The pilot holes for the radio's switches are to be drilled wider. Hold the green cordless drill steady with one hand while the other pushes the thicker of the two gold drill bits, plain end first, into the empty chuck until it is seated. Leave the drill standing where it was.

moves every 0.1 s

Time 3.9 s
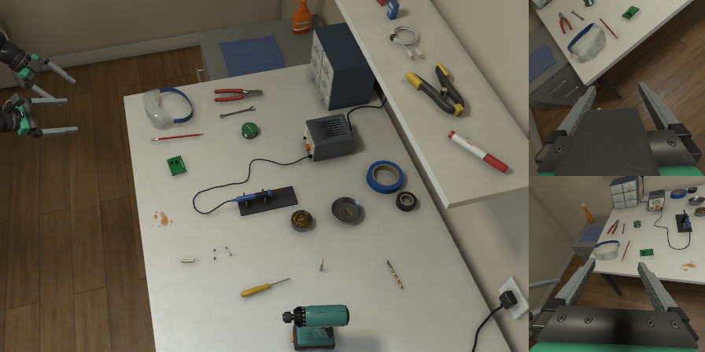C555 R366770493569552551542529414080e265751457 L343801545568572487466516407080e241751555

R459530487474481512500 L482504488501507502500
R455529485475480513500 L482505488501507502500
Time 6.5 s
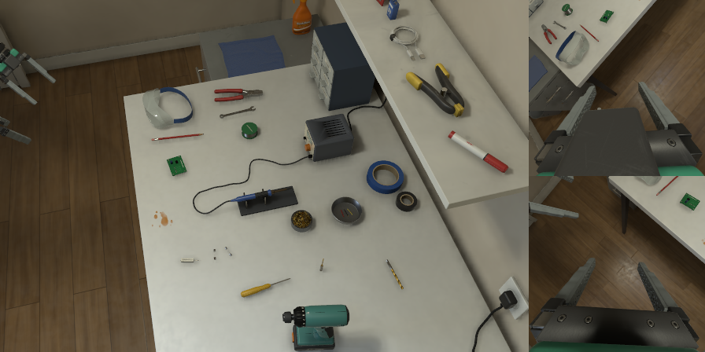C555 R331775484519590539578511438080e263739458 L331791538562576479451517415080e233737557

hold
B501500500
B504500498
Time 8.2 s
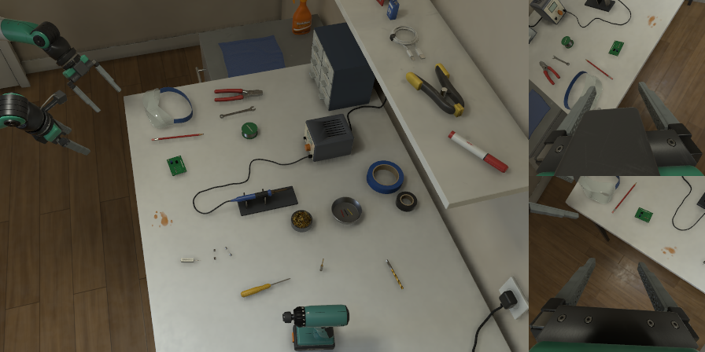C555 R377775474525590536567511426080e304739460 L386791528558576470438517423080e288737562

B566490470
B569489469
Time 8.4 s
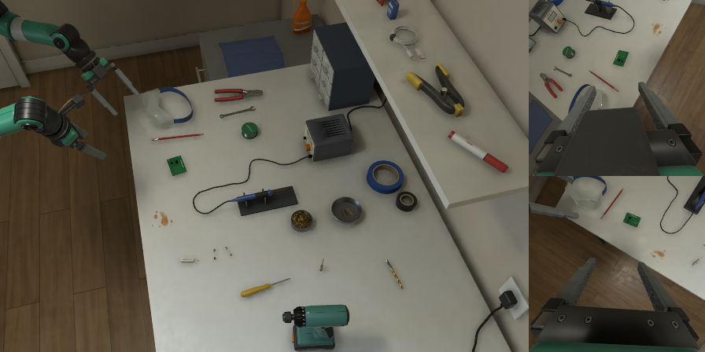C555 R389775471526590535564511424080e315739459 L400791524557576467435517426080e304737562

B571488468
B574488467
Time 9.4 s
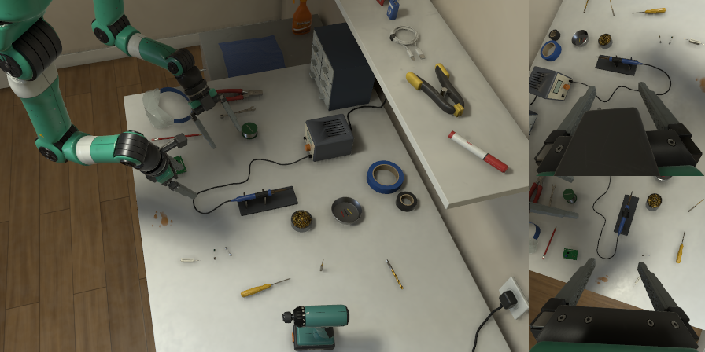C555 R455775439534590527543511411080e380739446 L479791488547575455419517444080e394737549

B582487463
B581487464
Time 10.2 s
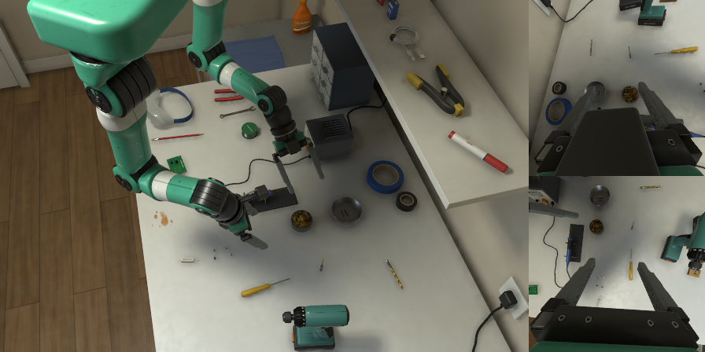C555 R501775403538590520525511404080e429739424 L534791447537576446410517461080e463737523

B569489469
B566489470
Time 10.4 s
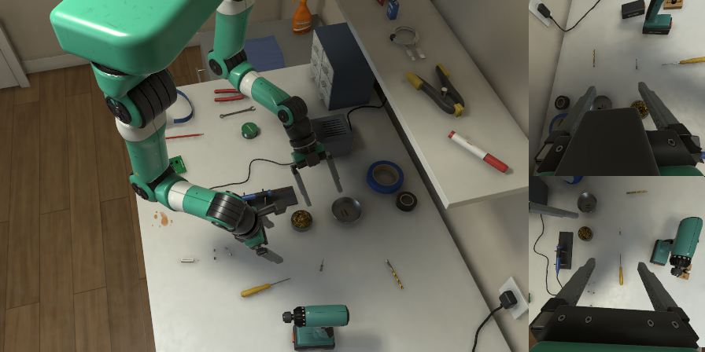C555 R511775394539590519521511403080e440739418 L545791436535576445408517465080e477737515

B563490471
B560491473
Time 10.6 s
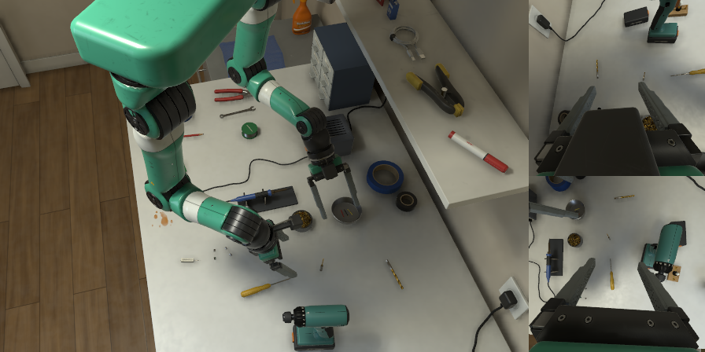C555 R518775386540590517517511402080e449739412 L555791426533575443407517469080e490737507

B556492475
B553492477
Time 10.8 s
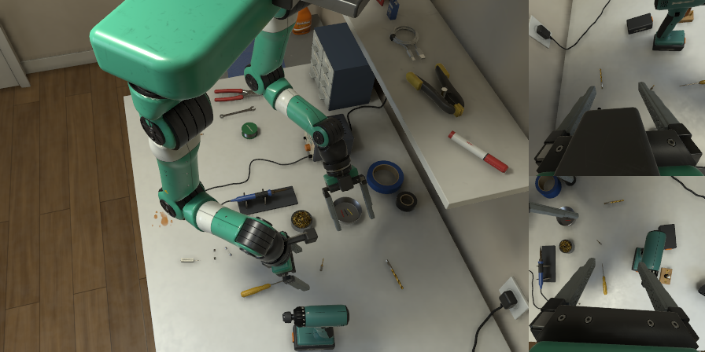C555 R525775378541590516514511402080e457739407 L563791417531575442406517472080e502737500

B549492478
B545493480
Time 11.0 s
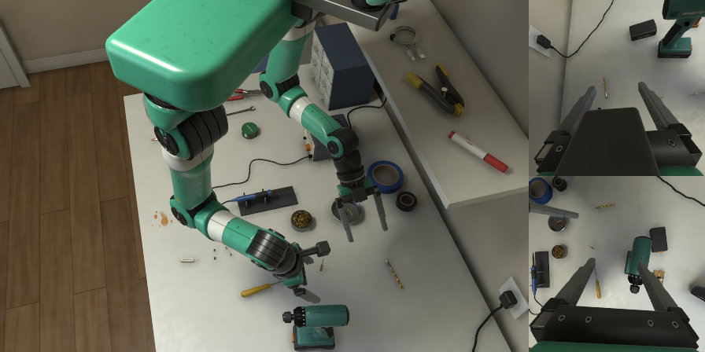C555 R531775371541590514511511401080e464739401 L570791409529575441405517475080e512737494

B540494481
B536495484
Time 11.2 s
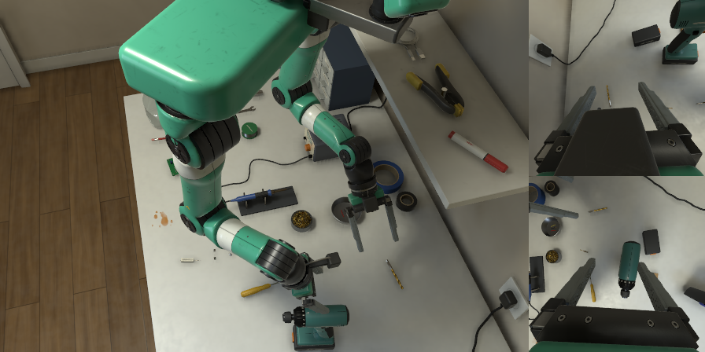C555 R535775365541590513508511401080e469739397 L575791402528576441404517477080e520737488

B532495486
B527496488
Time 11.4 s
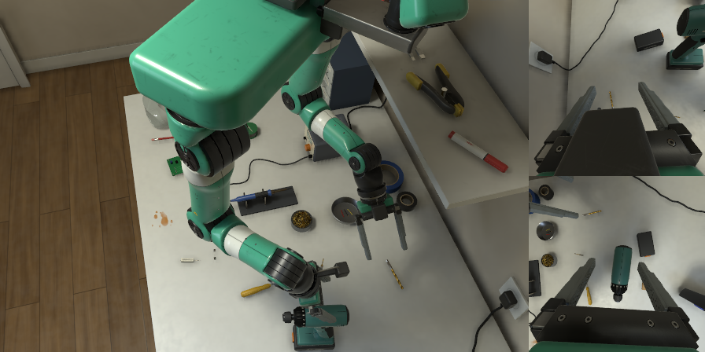C555 R539775360542590513507511401080e474739393 L579791396527576440404517479080e526737483

B522497489
B517498492
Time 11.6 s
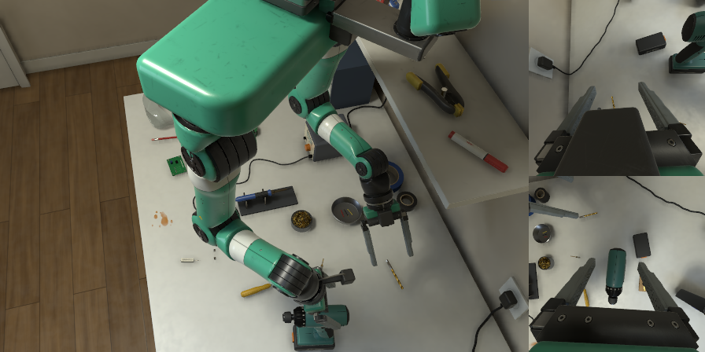C555 R541775357542590512505511401080e476739391 L582791393526576440403517480080e530737480

B511500494
B505501497
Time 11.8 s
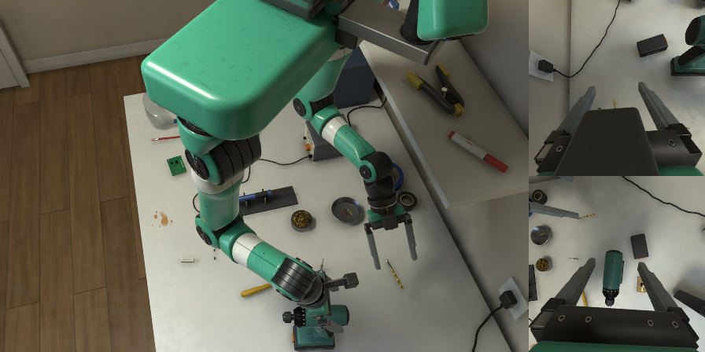C555 R542775355542590512504511401080e478739389 L583791391525575439403517481080e533737478

R500500501
hold
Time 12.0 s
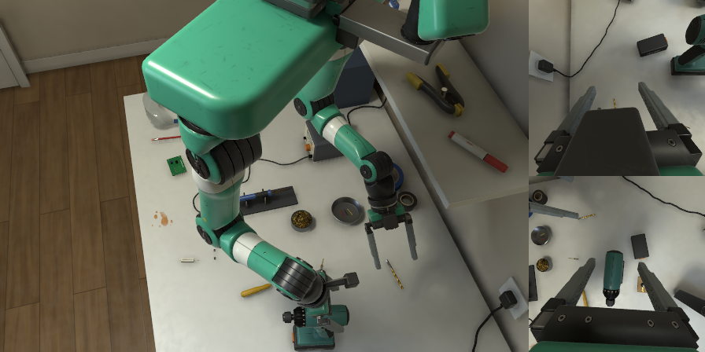C555 R542775356542590512504511401080e479739389 L583791391525576440403517481080e533737478

hold
hold
L506508501502498501460
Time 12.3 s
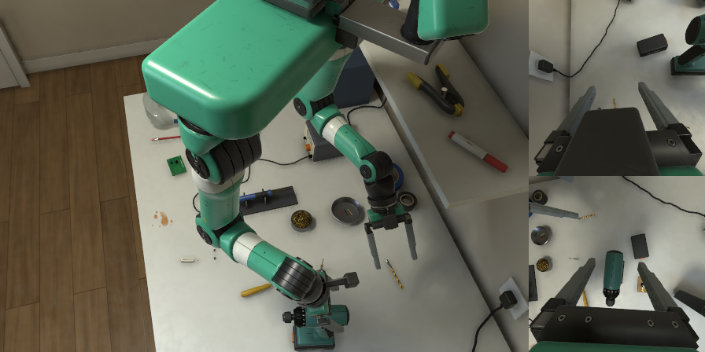C555 R542775356542590512504511401080e479739389 L583791391525576440403517481080e533737478

L512518502504496503460
L521531505506493505460
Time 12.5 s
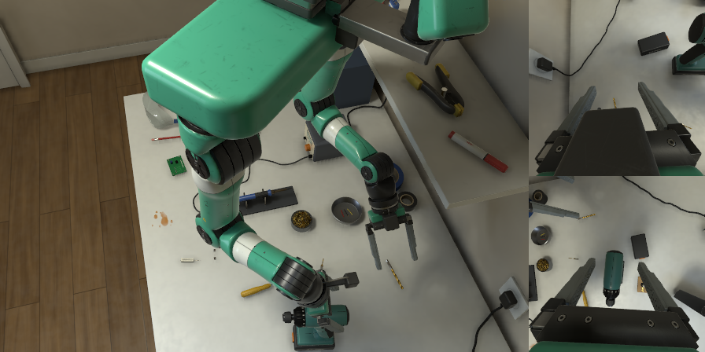C555 R542775356542590512504511401080e479739389 L585793391525577441403516480072e534737476

L526541508508491507460
L528547511510490508467
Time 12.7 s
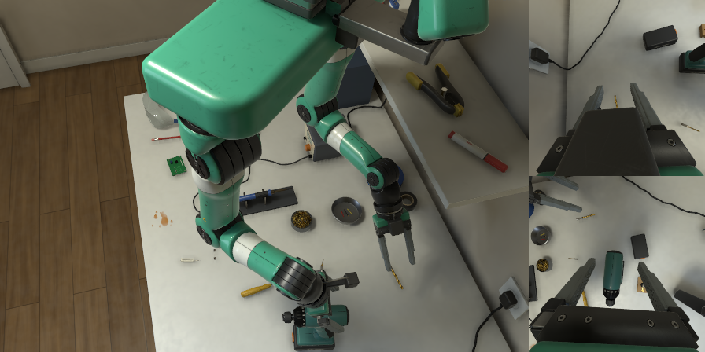C555 R542775356542590512504511401080e479739389 L588799392525580445404514476043e536738473

L527549513511490509500
L521551516513491511500
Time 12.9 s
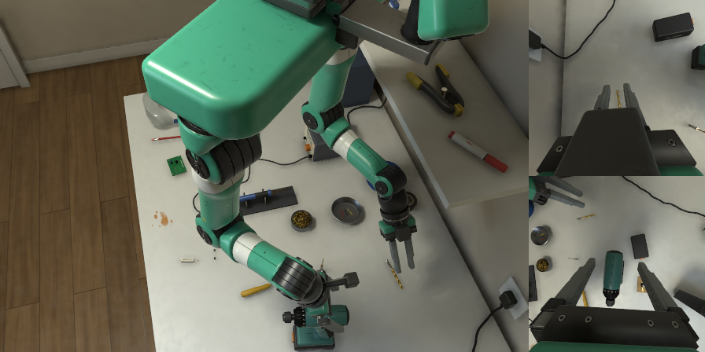C555 R542775356542590512504511401080e478739389 L593807394524584451405510471024e539739468

L514551518513492512500
L505547517512495512500
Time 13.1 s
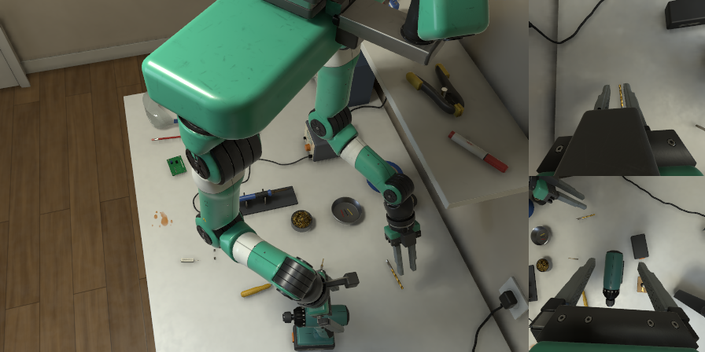C555 R542775356542590512504511401080e478739389 L596816397520589458406506467024e544739463

L498539514510497510500
L494529509507499507500
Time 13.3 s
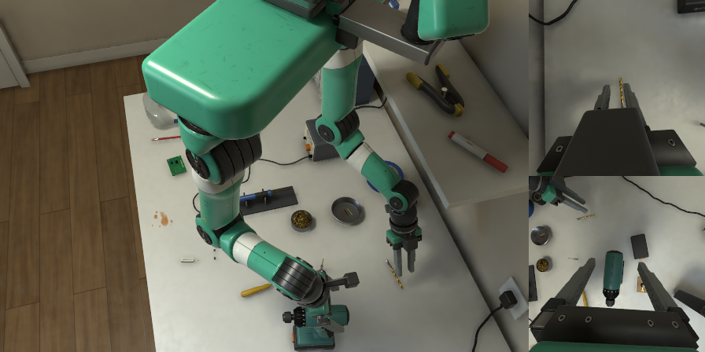C555 R542775356542590512504511401080e478739389 L596823399515592464406502466024e547739459

L495520505
L496513502
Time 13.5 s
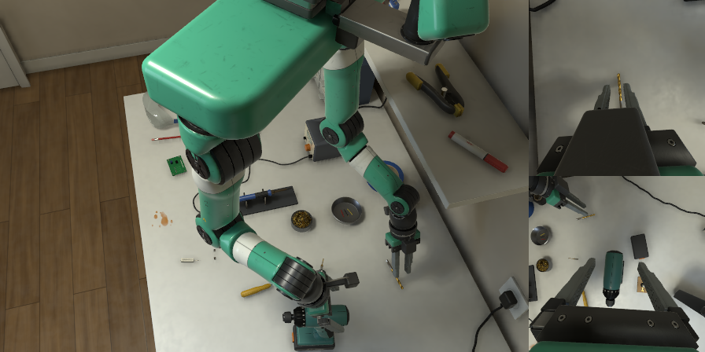C555 R542775356542590512504511401080e479739389 L595827400512593467406500465024e549739457

hold
hold
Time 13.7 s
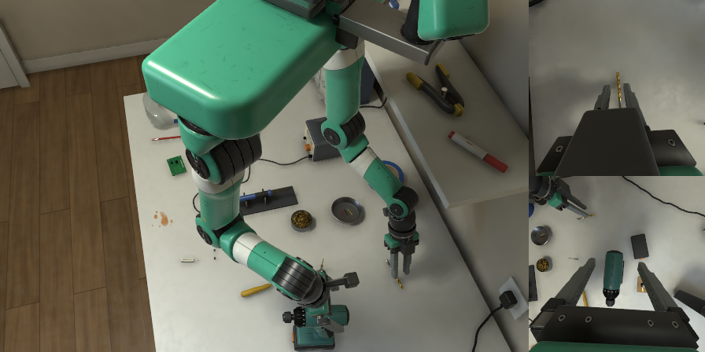C555 R542775356542590512504511401080e479739389 L595829401512594467406500465024e550739457

L500501500
hold
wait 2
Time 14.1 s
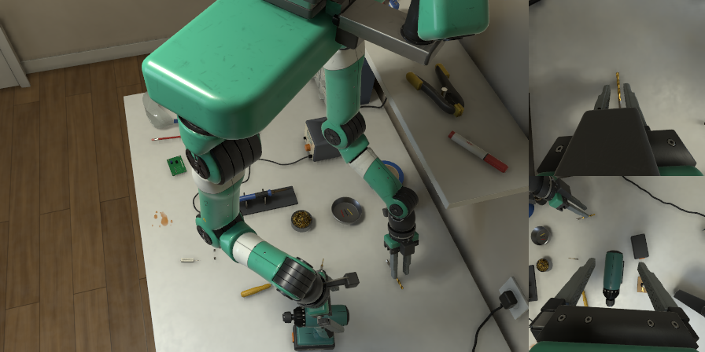C555 R542775356542590512504511401080e479739389 L595829401512594467406500465024e550739457

L499501501
L499503502
L498504503
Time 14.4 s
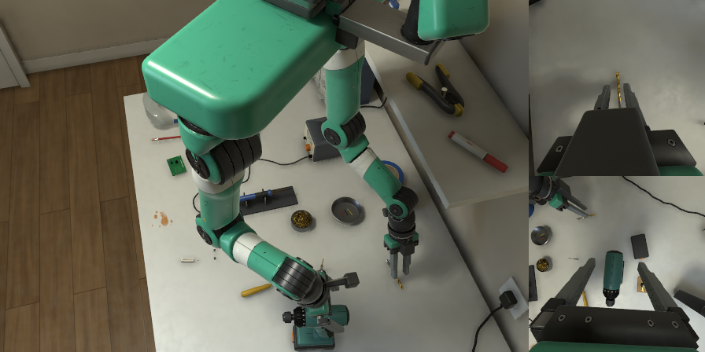C555 R542775356542590512504511401080e479739389 L595829401512594467406500465024e550739457

L498505504
L497506504
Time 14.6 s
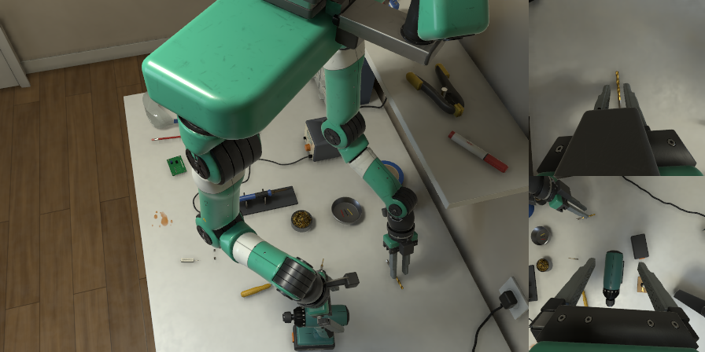C555 R542775356542590512504511401080e479739389 L594830401512594467406500465024e550739457

L497506505
L497507504
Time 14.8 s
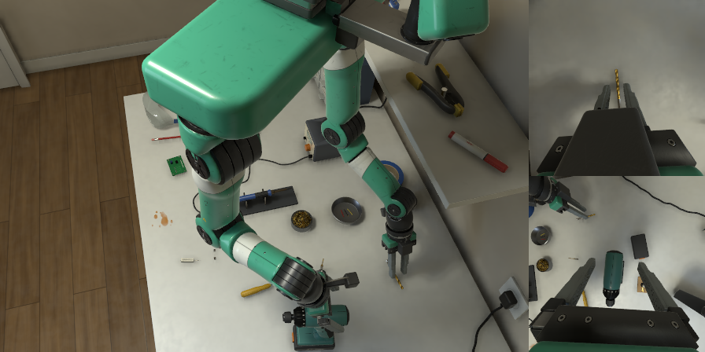C555 R542775356542590512504511401080e479739389 L594831402512594467406500465024e550739457

L498506503
L498507502
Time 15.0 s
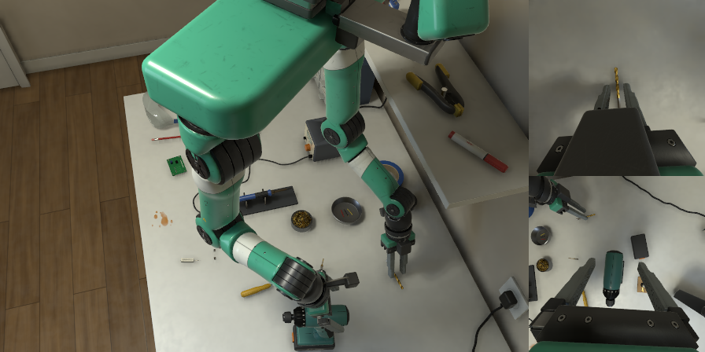C555 R542775356542590512504511401080e479739389 L593832403512594467406500465024e550739457

L499505501
L500504501
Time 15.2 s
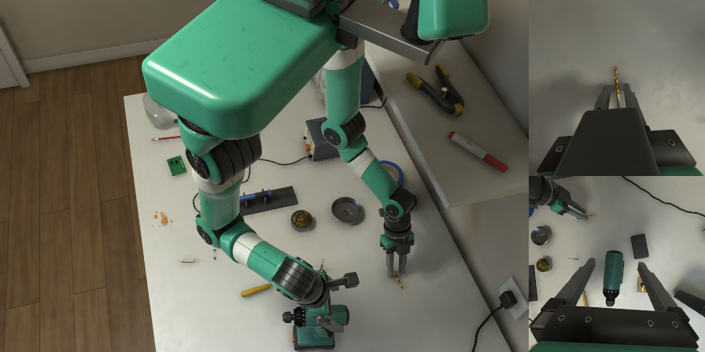C555 R542775356542590512504511401080e479739389 L593833403512594467406500465024e550739457

L500503500
L500502500
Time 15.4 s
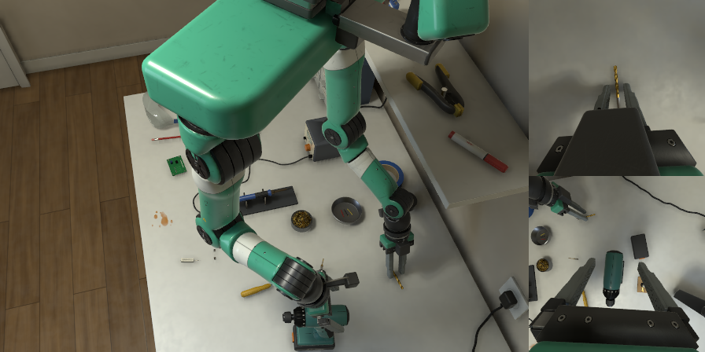C555 R542775356542590512504511401080e479739389 L593834403512594467406500465024e550739456

L500502500
L500502500
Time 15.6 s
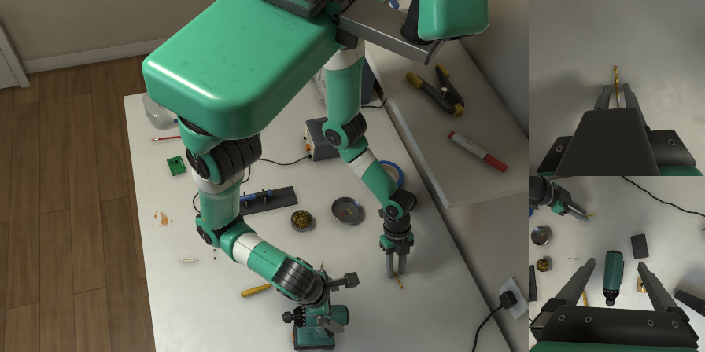C555 R542775356542590512504511401080e479739389 L593834403512594467406500465024e551739456

hold
L500502500
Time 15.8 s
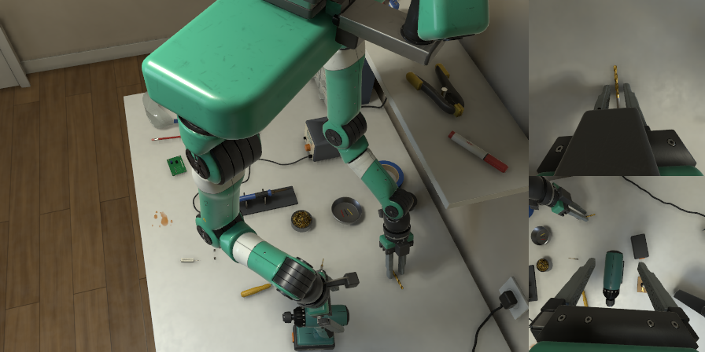C555 R542775356542590512504511401080e479739389 L593834403512594467406500465024e551739456

hold
L500502500
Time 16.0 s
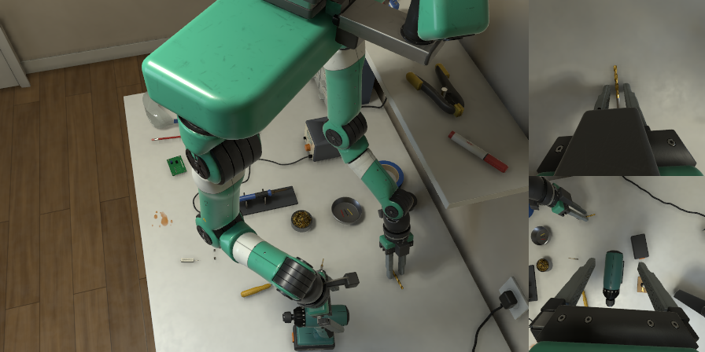C555 R542775356542590512504511401080e479739389 L593835403512594467406500465024e551739456

hold
L500502500
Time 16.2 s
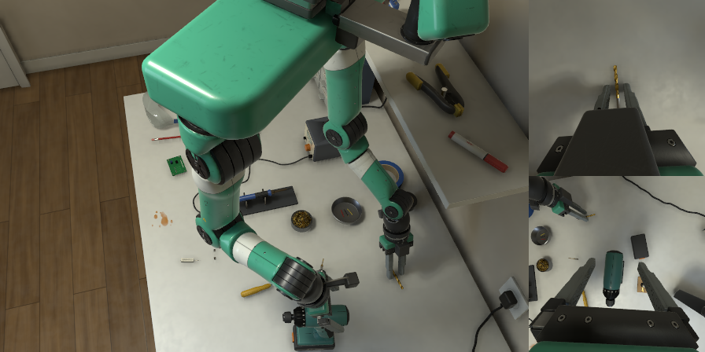C555 R542775356542590512504511401080e479739389 L593835403512594467406500465024e551739456

L500502500
L500502500
L500500500
